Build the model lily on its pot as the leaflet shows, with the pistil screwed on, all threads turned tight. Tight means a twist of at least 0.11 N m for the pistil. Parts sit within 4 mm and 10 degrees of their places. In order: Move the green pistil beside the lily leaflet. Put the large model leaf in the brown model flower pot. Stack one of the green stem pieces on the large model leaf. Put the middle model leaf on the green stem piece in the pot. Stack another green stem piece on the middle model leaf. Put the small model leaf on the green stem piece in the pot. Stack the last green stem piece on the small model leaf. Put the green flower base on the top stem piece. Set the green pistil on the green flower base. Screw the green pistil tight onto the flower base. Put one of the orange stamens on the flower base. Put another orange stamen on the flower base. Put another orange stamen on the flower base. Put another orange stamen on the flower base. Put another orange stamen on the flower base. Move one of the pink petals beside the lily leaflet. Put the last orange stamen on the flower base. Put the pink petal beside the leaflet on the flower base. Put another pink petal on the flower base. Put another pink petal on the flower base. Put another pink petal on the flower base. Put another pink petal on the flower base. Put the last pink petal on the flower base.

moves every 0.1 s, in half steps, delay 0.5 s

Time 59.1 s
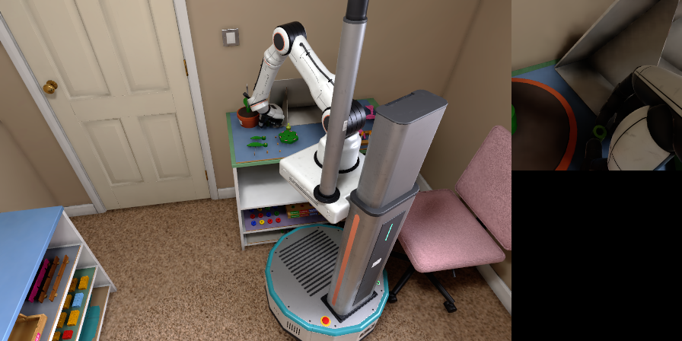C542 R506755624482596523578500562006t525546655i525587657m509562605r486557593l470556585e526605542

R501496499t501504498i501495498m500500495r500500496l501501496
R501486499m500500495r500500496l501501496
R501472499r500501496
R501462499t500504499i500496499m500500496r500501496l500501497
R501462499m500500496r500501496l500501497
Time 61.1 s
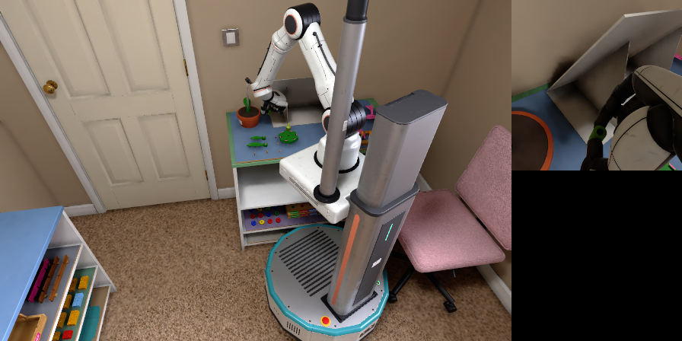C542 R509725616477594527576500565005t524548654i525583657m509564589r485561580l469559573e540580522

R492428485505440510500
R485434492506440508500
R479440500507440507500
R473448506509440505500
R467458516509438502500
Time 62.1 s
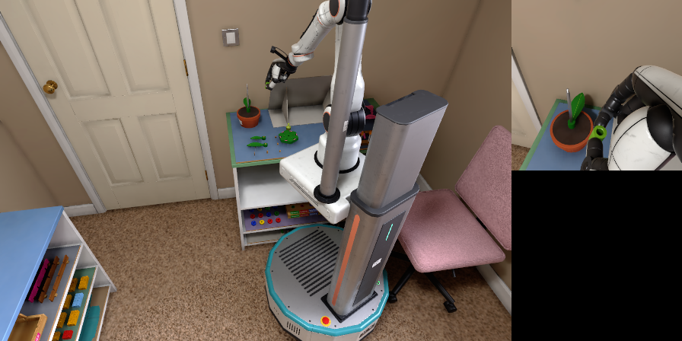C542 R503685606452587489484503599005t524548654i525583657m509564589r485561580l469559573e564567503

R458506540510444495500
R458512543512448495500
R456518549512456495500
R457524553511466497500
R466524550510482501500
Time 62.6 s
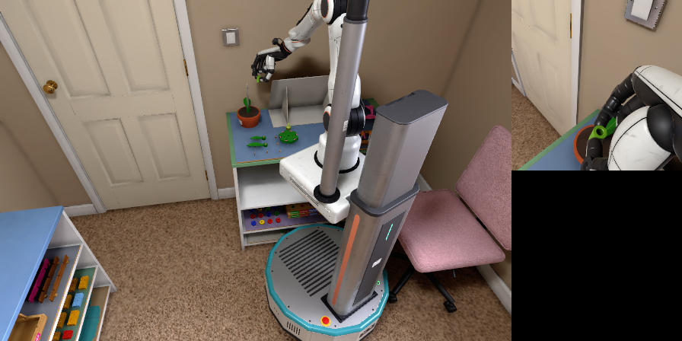C542 R493681614467590471433500574005t524548654i525583657m509564589r485561580l469559573e560576525

R474520541509494502500
R486510522
hold
hold
hold
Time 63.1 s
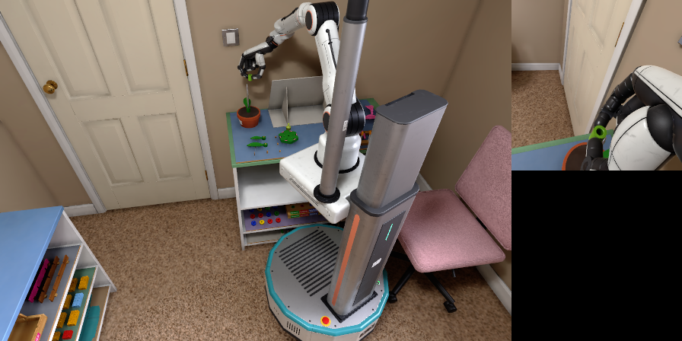C542 R482686627485594469409498540005t524548654i525583657m509564589r485561580l469559573e551594544

R504506498501502501500
R507514498
R506514500501502501500
R503512500
R496514502
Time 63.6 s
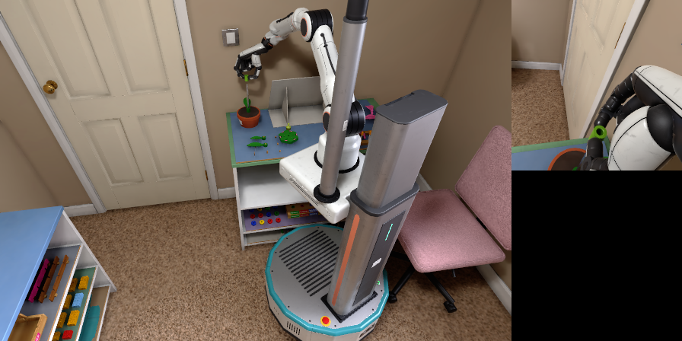C542 R479689631484595472408496539005t524548654i525583657m509564589r485561580l469559573e550596546

R492522503
R496534502
R503544497t501503500i501495498
R504548496
R503550497
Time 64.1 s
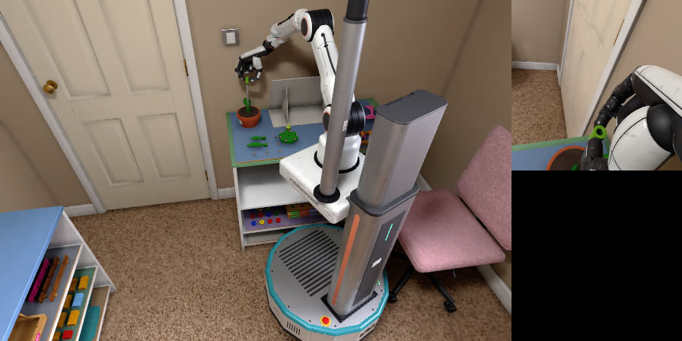C542 R480692631483595473409495541005t524548654i525583657m509564589r485561580l469559573e550597547

R501552499
R501552499
R501550499
R501550499
R501550499
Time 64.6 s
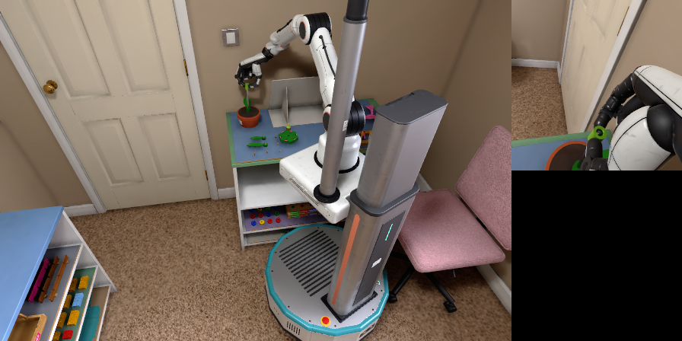C542 R479704631483595473409496540005t525547655i526583656m509564589r485561580l469559573e549601551

R501550499
R500542500
R501538499
R501526499
R501518499
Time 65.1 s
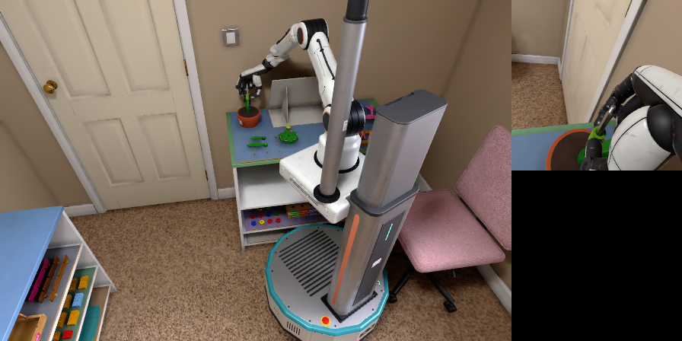C542 R479717631483595473409495540005t525547655i526583657m509564589r485561580l469559573e548607554

hold
hold
hold
R501500499i500497498
Rt500501500i500499500
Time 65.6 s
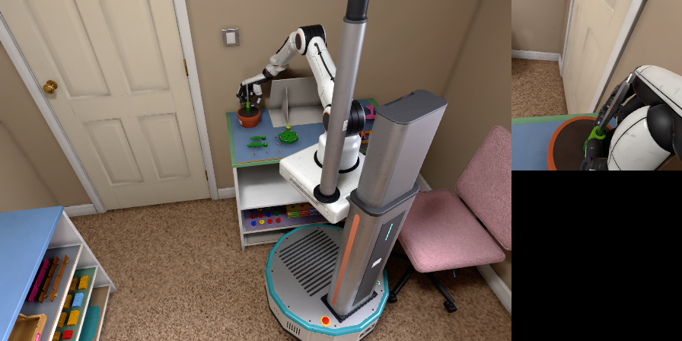C542 R479729631483595473409495540005t525547655i526583656m509564589r485561580l469559573e547613557

Rt500499500i500501500
Rt500498500i500501500
Rt500498500i500502500
Rt500497500i500502500
Rt500496500i499506500m500499502r500499502l500499502
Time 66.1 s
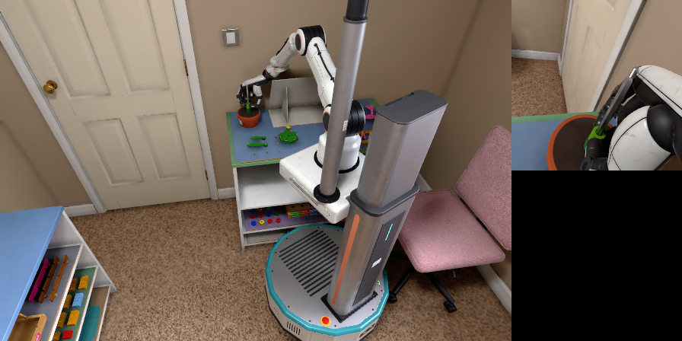C542 R479730631483595473409495541005t525547655i525583656m509564589r485561580l469559573e547613557

Rt500498500m500499508r500500505l500500504
Rm500497510r500498505l501498504
Rm500499510r501496506l501498507
R500492497m499500508r501497506l501499505
R500468497r500498505l500501504
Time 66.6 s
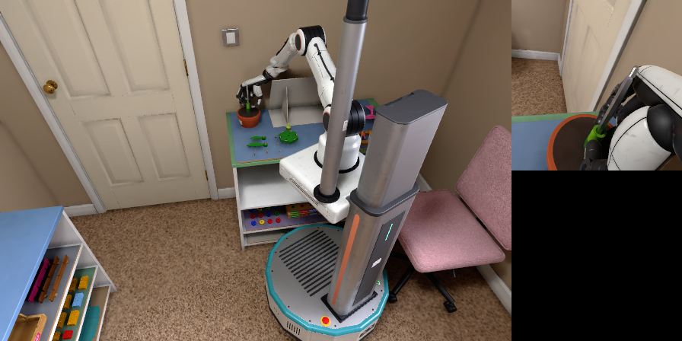C542 R479730631483595473409495541011t525543655i525587657m509563590r485561580l469559573e547613558

R501442499l500500502
R503422500m500500502r500500503l500500502
R501414499
R501408499r500501502l501499501
R501410499l501499501
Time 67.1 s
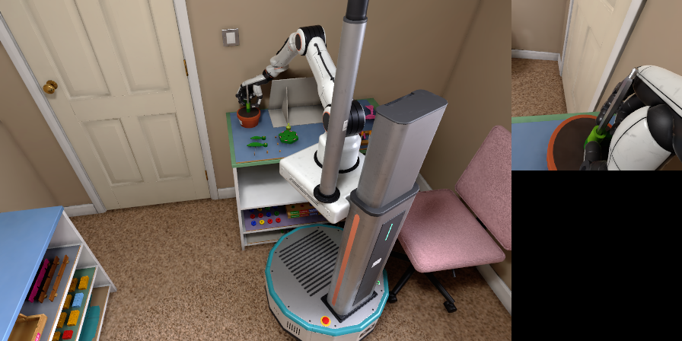C542 R479727631483595473409495541013t525542655i524591657m509561604r486557590l469557581e547612557

R501412499m500501500
R501416496499502499500i500500499r500500501
R509436481496514502500
R519460464492528503500l500499501
R526482451489536503500
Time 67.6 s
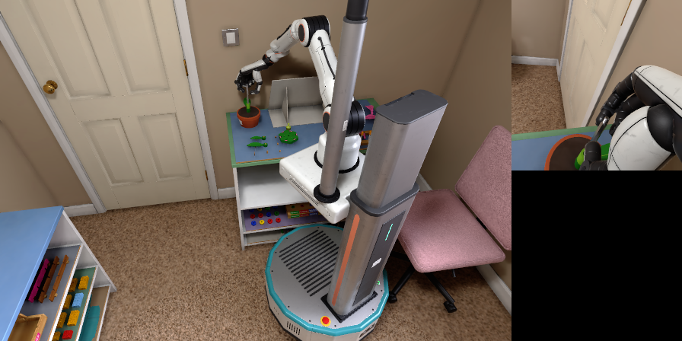C542 R479705632483595474409495541012t525542655i524591657m509561605r486557593l470556584e549601550

R528494442489538503500
R529504438489540501500
R531508433489542501500
R530514431491542498500
R532522426491546495500
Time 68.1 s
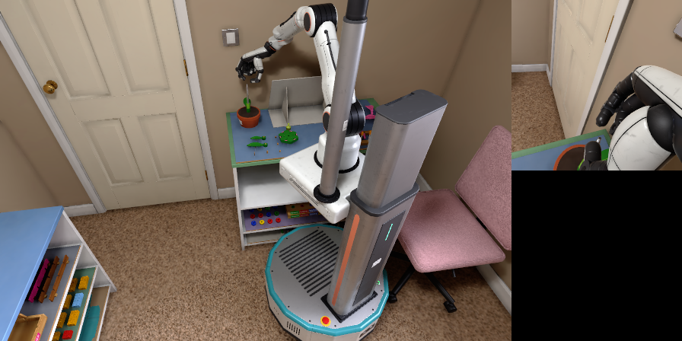C542 R482690625476593472418496557013t525542655i525591656m509562605r486557594l469555585e554587538

R532530423494548492500
R533542419495550490500
R531554418496550486500
R531566418495548482500
R526578426496544478500
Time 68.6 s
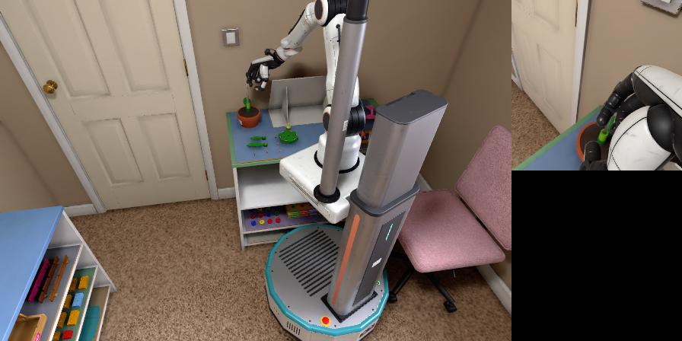C542 R490693608465591476449503586013t525542655i525591656m509562605r486557594l469555585e558573517

R521590438499540475500
R516600450501532472500
R513608458503528470500
R504604471504524471500
R499598480504520471500
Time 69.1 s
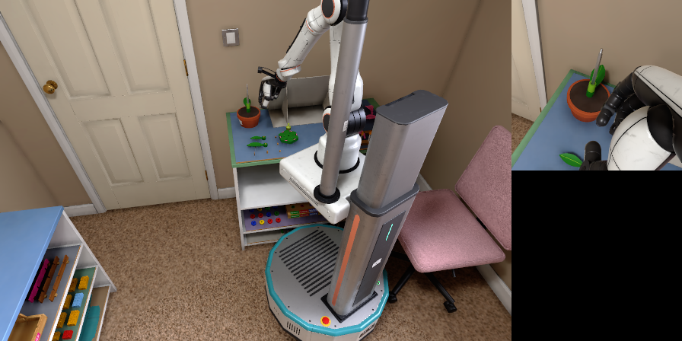C542 R499708587469595489495510599013t525542655i525591656m509562605r486557594l469555585e559568501

R497586489503514476500
R497566494502508483500
R499534499502504491500
R499508499
hold
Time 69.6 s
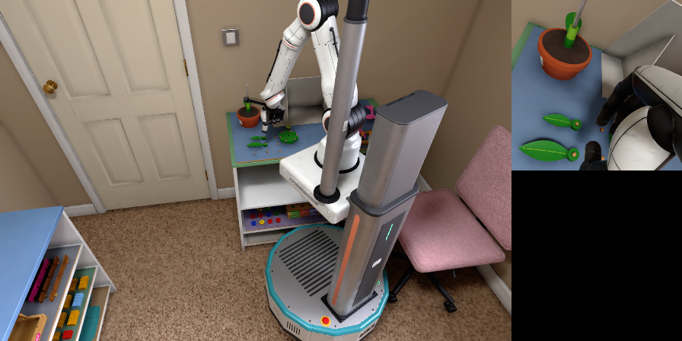C542 R504735578493600498523504597013t525542655i525591656m509562605r486557594l469555585e538577513

hold
R500522500499498501500
R500544500499496501500
R500550500
R501542499500500500500
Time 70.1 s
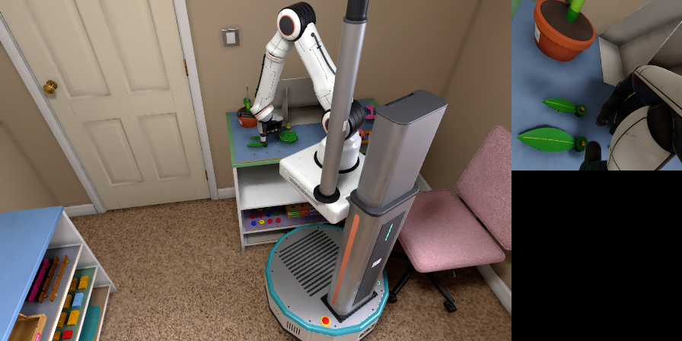C542 R504744577501600499527500596013t525542655i525591656m509562605r486557594l469555585e529584518

R501530499
R501520499
R501510499
Ri500500501
hold
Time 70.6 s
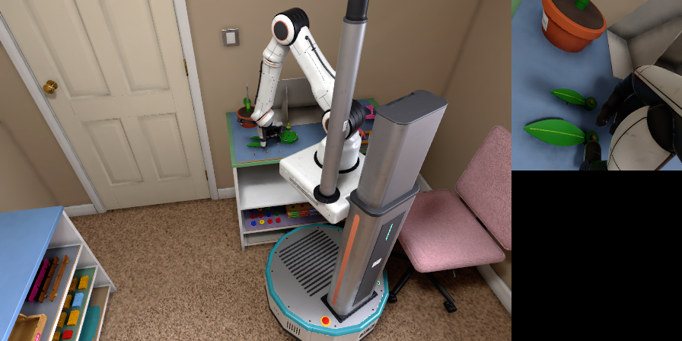C542 R504754577501600498526502597013t525542655i525591656m509562605r486557594l469555585e523590523

Ri500500502
Rt499499500
R501500499
Ri499501502
R501500499
Rt500503500i500498501
Rt500506500i500495500
Ri501495500
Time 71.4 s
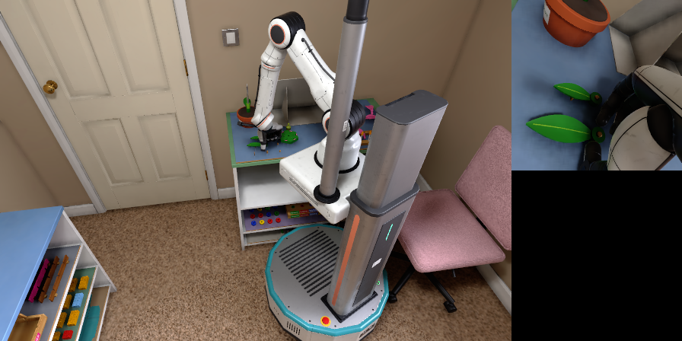C542 R504756577500600499526501596014t524541655i525591656m509562605r486557594l469555585e522592524

Ri501494500
Rt501498500i501495500
Rt500497500i500495500
Rt501500499i500499499r500500499l501500499
Rt500505498i500498498m500500497r500501497l501501497
Rt501507497i501496497m500500495r500500496l501501496
Rr500500496l501501496
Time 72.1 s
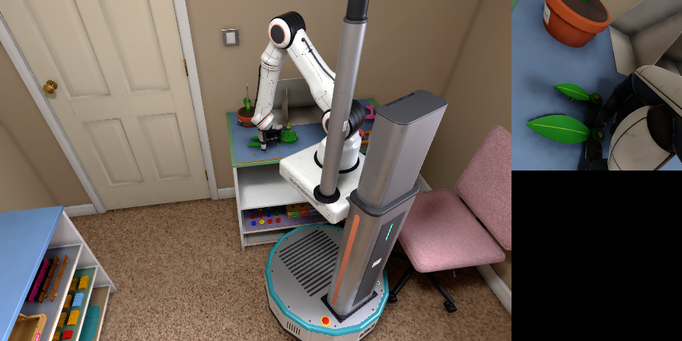C542 R504756577501600499526501596007t524546655i525586657m509562605r486557594l469555585e522592524

R501498499t501505499i501494499m500500495r500500496l501501496
R501492499m500500496r500500496l501501497
R501484499m500500496r500501496l500501497
R501480499i501494497m500500496r499501496l500500497
R501478499m500500496r499501496l500501497
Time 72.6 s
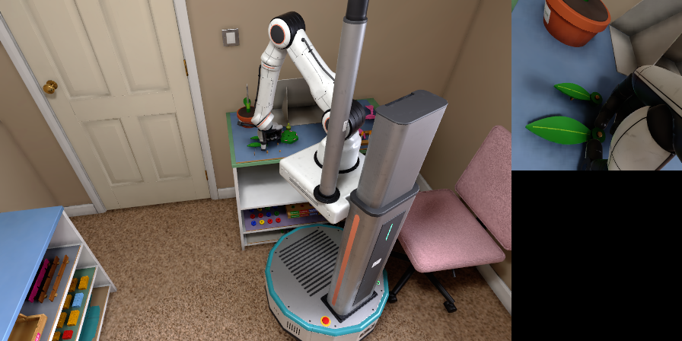C542 R504757577501600498526501597006t524546654i526584656m509562601r486557591l470556581e522592525

R501472499m500500496r499501496l500501497
R501468499m500501496r500501497l500501497
R503478500
R503492500m500502498r500502498l500501498
hold
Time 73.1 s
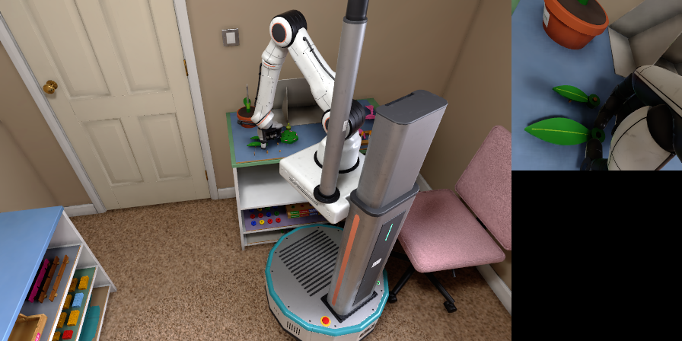C542 R503753577501600498526501597005t525546655i526584657m509562595r486558584l470557576e524589523

hold
R500468508499492507500r499502499
R497438519496484513500
R493418534494478519500
R487412550494472522500
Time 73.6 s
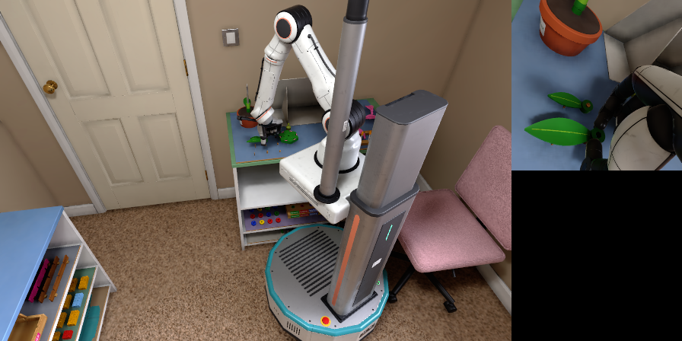C542 R503749577501600498526501597006t525546655i526583656m509564590r486559580l469559572e526586520

R482408562495464520500
R479412565497458516500
R475412572499452516500
R474416574502448513500
R472420572506446508500
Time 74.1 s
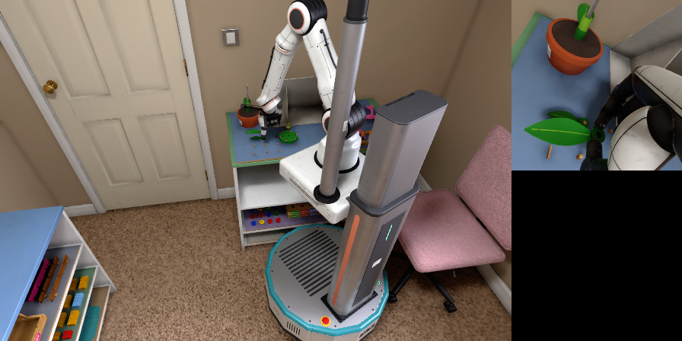C542 R500733584489599494509507599007t525546655i526583656m509564589r485561579l469560572e542576516

R470418575510442507500
R468424574512442505500
R468430571511442502500
R468438568513444498500
R470442569517446496500
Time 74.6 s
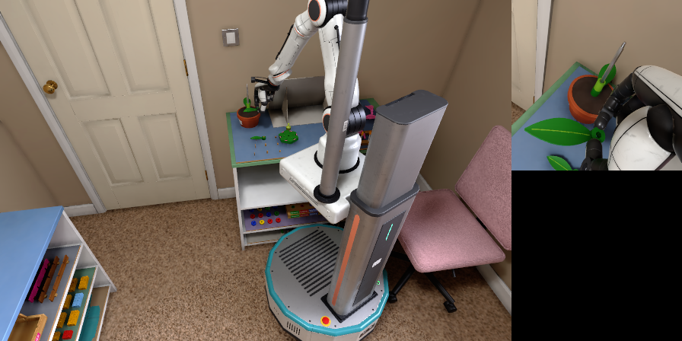C542 R493713600482597487469507595007t525546655i526583656m509564589r485561579l469560572e552573515

R468452568517450493500
R471464562515456492500
R478486545510466495500
R488506525506478497500
R496510510503488497500
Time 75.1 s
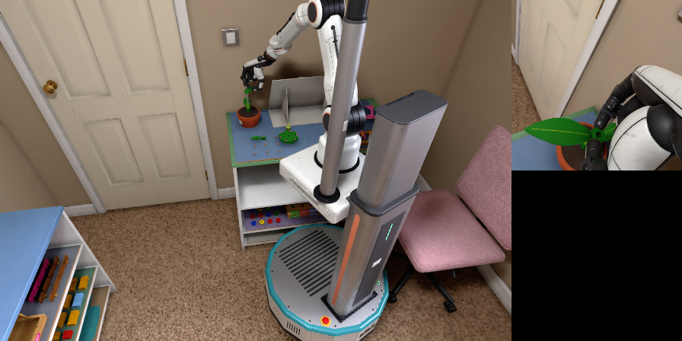C542 R485695620490599489423499564007t525546655i526583656m509564589r485561579l469560572e553578525

hold
hold
R501498499500502503500
hold
hold
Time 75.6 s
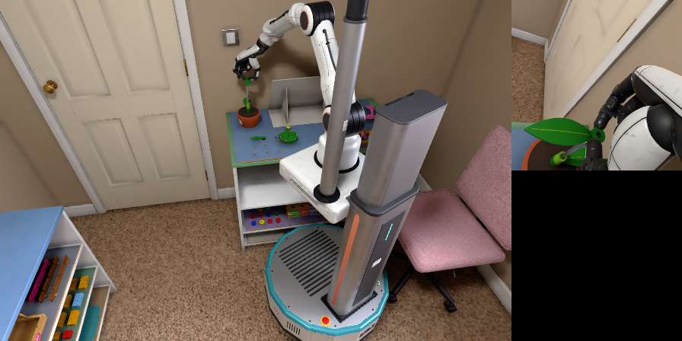C542 R480691633499600496407500535007t525546655i526583656m509564589r485561579l469560572e549588537

R503506494499500499500
R504516490499498499500
R504518493499498499500
R501512499
R497512503
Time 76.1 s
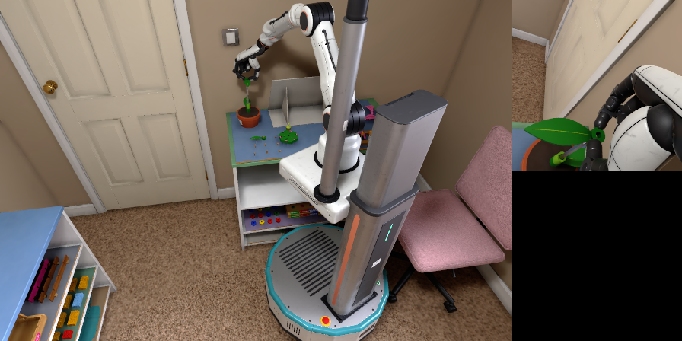C542 R480691633498600496406499535007t525546655i526583656m509564589r485561579l469560572e548588538

R495516506
R497516503
R501516499
R504514496
R503514497
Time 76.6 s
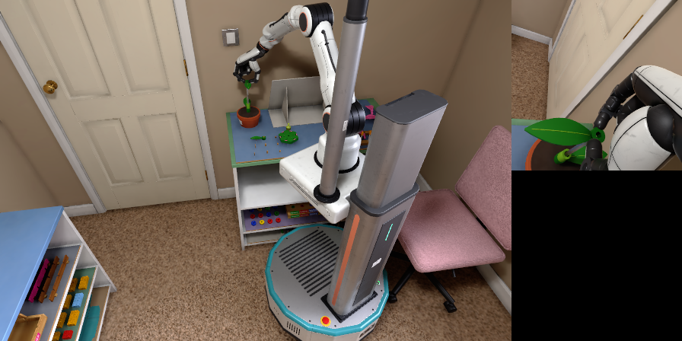C542 R480695632499600495406501534007t525546655i526583656m509564589r485561579l469560572e548590539

R503508497
hold
R501496499
hold
R501500499499500501500
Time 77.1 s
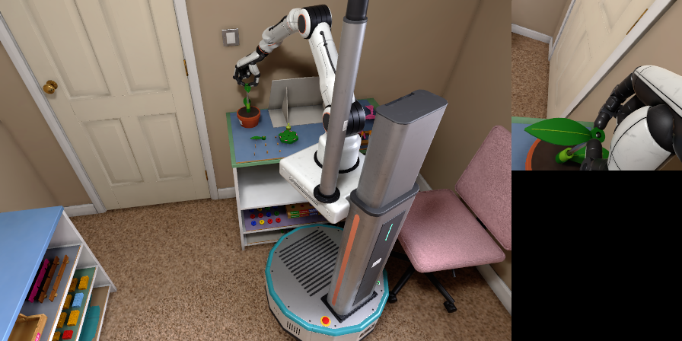C542 R480700632499600495406501535007t525546655i526583656m509564589r485561579l469560572e547591541

R503516500488500505500
R501534501476500508500
R501548501475500510500
R503548500478500510500
R503546500481500509500
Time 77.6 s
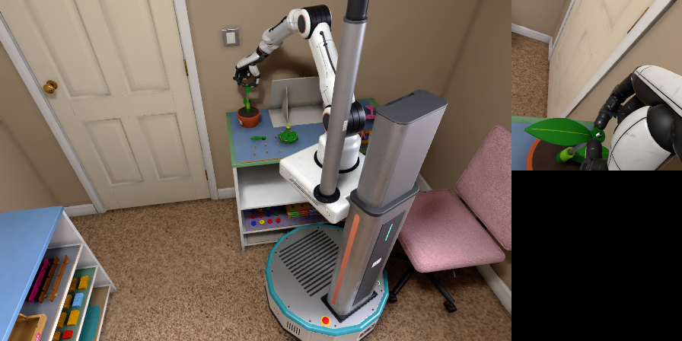C542 R480701632499600495406500535007t525546655i526583656m509564589r485561579l469560572e547592541

R503546500483502507500
R501546499488502505500
R501544499492500503500
R501536499
R501526499499500501500
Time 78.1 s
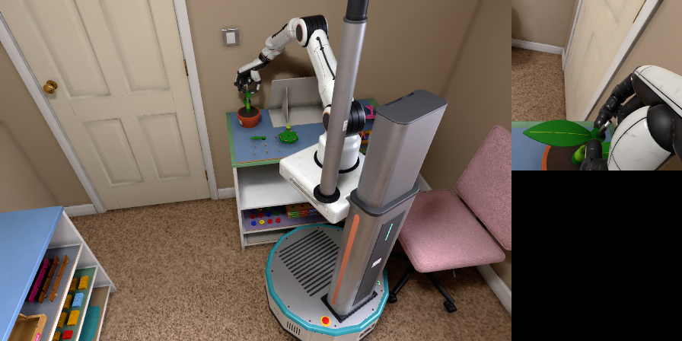C542 R479712632491596475406501534007t525546655i526583656m509564589r485561579l469560572e547605552

R501518499
R501514499
R501508499
hold
hold
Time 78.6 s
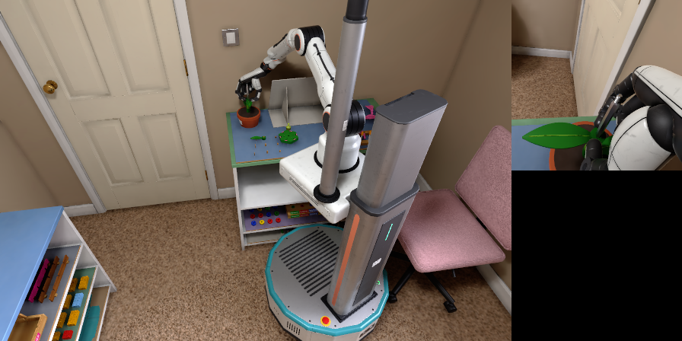C542 R479723631489594467406501534007t525546655i526583656m509564589r485561579l469560572e546614558

Rt500504499i500497499
Rt500501500i500499500
Rt500499500i500501500
Rt500498500i500501500
Rt500498500i500502500
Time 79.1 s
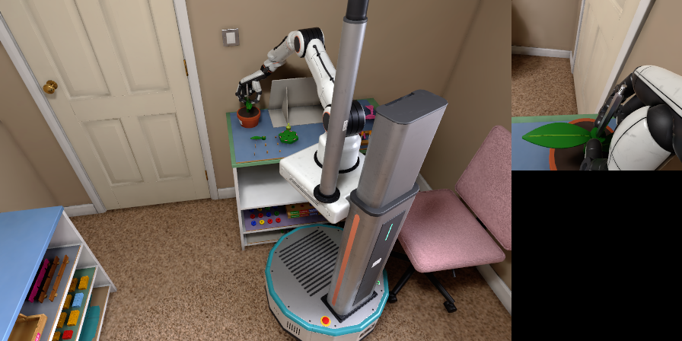C542 R479725631489594468406501534007t525546654i526583656m509564589r485561579l469560572e546615558

Rt500498500i500502500
Rt500496500i500504500
Rt500498500i499504500m500499503r500499502l500499502
Ri499504500m500498509r500498506l501498505
Rt500501500m500497511r501495507l502496506
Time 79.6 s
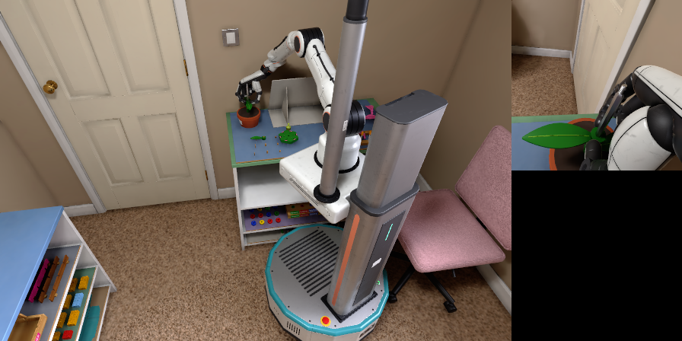C542 R479725631489594468406501534010t525544655i525585656m509564589r485561579l469560572e546615558

R500492497m500499510r500498508l501499505
R500468497m500500507l500499503
R501440499504500498500m500500503r500501505l500500502
R501416499517500493500m500500502r500500503l500500502
R501410496528500490500r500500503l501500502
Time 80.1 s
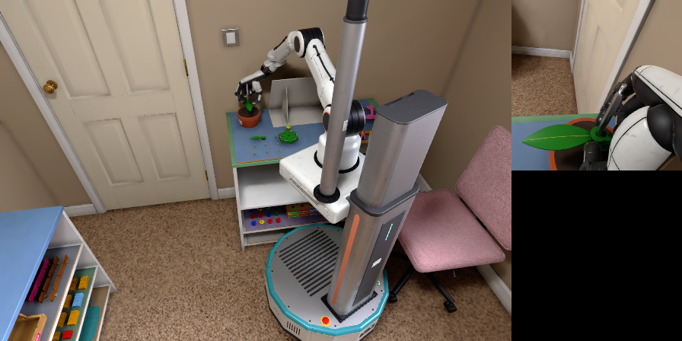C542 R479725631489594467406501534014t525541655i525591656m509562598r486558585l469557576e546615558

R498406493535500488500r500500502l501500502
R504412493535498486500t500499500i500501500m500501501l501500502
R526424486522492490500l500500502
R554444473506486497500l500500502
R582470463497484500500
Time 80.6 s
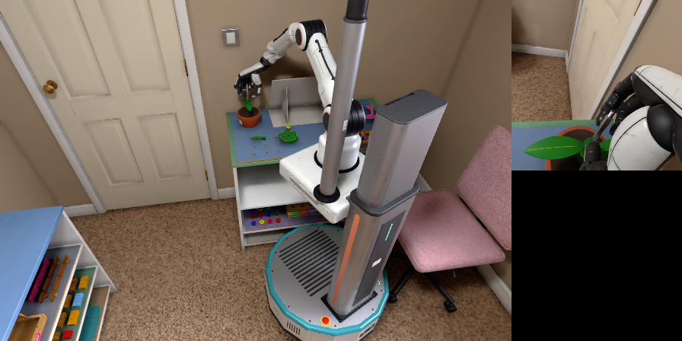C542 R479709632492597479406500535013t525542655i525591657m509561604r486557592l469556581e547602550

R597486455494480500500l501499501
R604498451492478500500
R601502454492478500500
R604508454492478500500
R602510452493476499500
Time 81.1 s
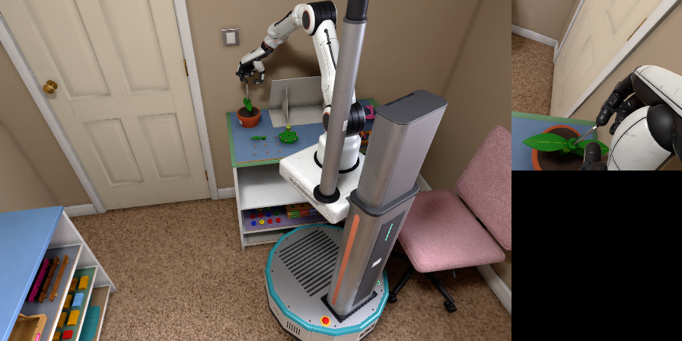C542 R490692628498600495404500527015t525541655i525593657m509562605r486558593l469556584e553586536

R604514451491474498500
R601514454491476498500
R601516454491476498500
R600518453491474498500
R601524451491474498500
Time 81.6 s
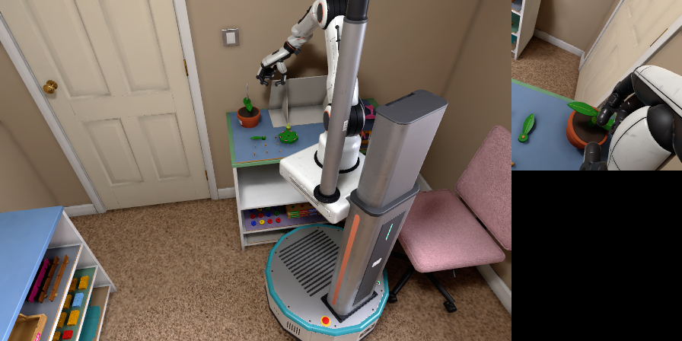C542 R518693615498600491400499507015t525541655i525593657m509562605r486557593l470555584e564581532

R601528454491474498500
R597532455491474498500
R594536456491476498500
R594542456493476496500
R591546456493474496500
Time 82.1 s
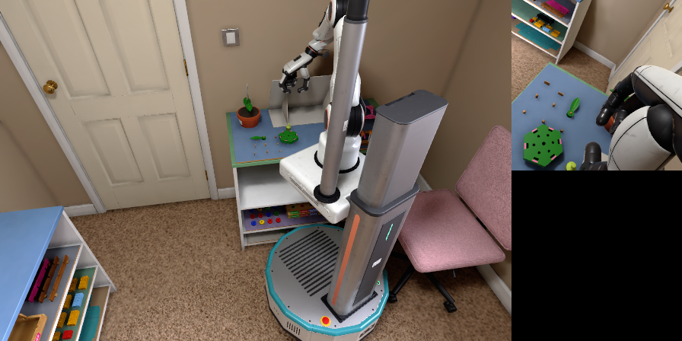C542 R545697603501599486401499484015t525541655i525593657m509562605r486557593l470555584e572581533

R590554454493474496500
R583560459496478496500
R577572462496478496500
R568580467496478496500
R555590472496480496500
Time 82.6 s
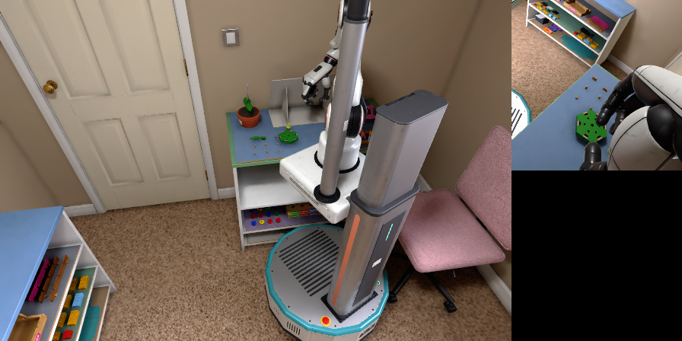C542 R568706592505598482407498464015t525541655i525593657m509562605r486557593l470555584e579584536

R540592480497482494500
R523582486498486496500
R510564492500490497500
R504536496
hold
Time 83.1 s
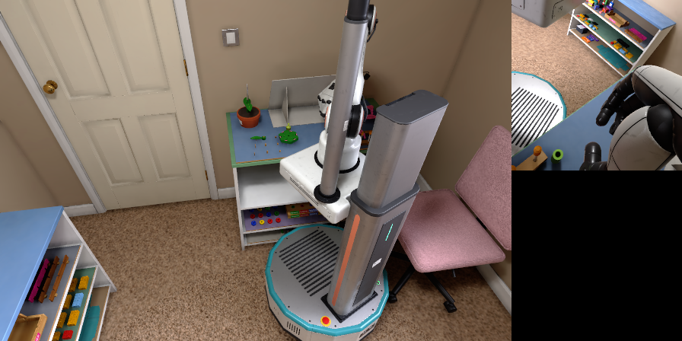C542 R590727582510597480417497444015t525541655i525593657m509562605r486557593l470555584e588595546

R499498499501498499500
hold
R500502497
R502518486
R503538476503500500500
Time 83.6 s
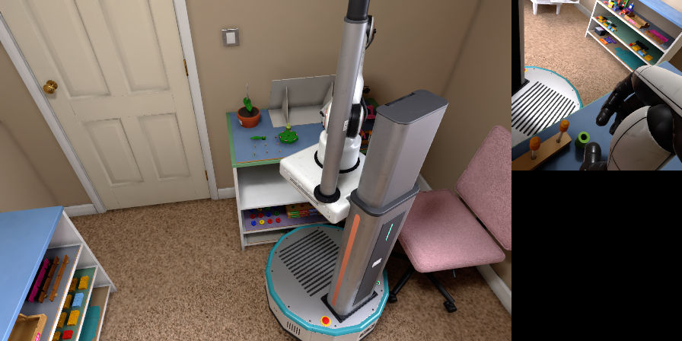C542 R594741580513597479421497439015t525541655i525593657m509562605r486557593l470555584e590603552

R500546479
R501540487
R500532494501500499500
R499522499
R499510499
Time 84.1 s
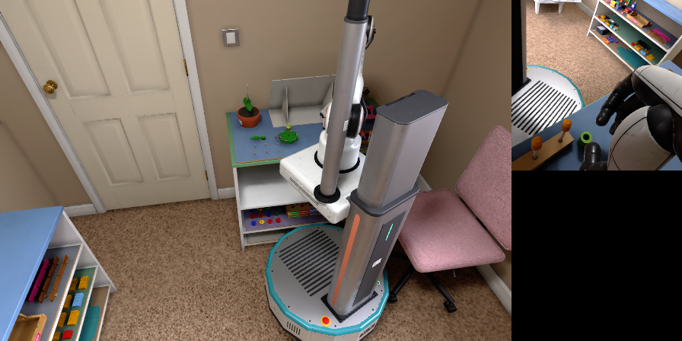C542 R594746578514597480422498438015t525541655i525593657m509562605r486557593l470555584e590604552

hold
hold
Rt500503500i500497500
Rt500505500i501495500
hold
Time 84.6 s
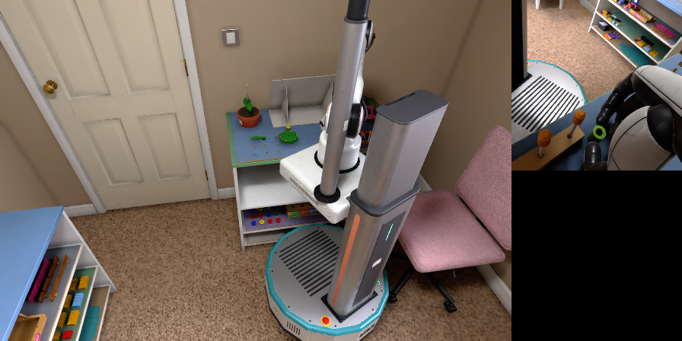C542 R594754576514597480422499438015t525541655i525593657m509562605r486557593l470555584e591608555

Ri501495500
Rt500502500i500495500
Ri500495500
Rt499503500i500495500
Rt500500499i500498499
Rt500502498i500497498m500500496r500500497l500501497
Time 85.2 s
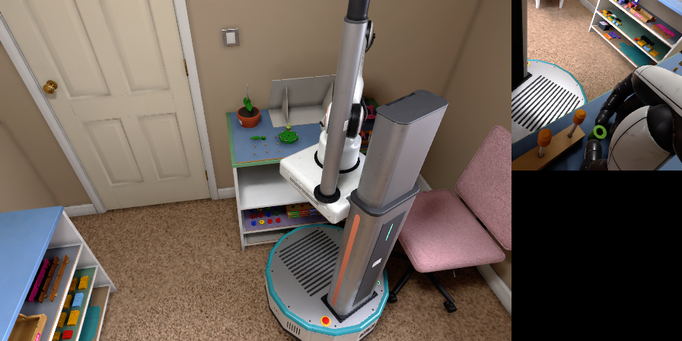C542 R594754576514597481422499438008t525545655i525588657m509562605r486557593l470555584e591608555

Rt501503498i501497497m500499495r500500496l501501496
R499498499t501505498i501495498m500500495r500500496
R499486499t501505499m500500495r500500496l501501496
R499472499m500500496r500500496
R501462499m500500496r500501496l500501497
